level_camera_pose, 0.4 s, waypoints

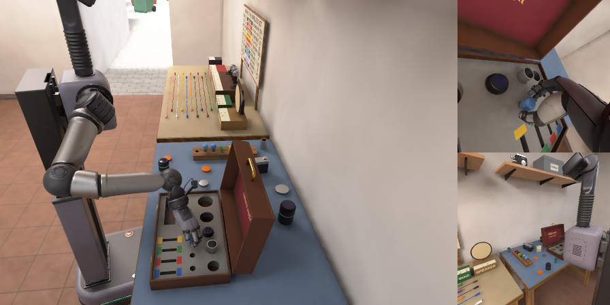R -88 743 614, 0 100 -1, 60 -1 -80, 32, tips 12 17 104, 21 62 106, 5 62 105, -8 34 51. Base. Camera 803, 2 56 83, 100 -4 0
R478686404500600499560499420032t500500500i500500500m500500500r500500500 B500500500

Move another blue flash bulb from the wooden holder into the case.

R478684404500600499560499420033i499500500r500500504
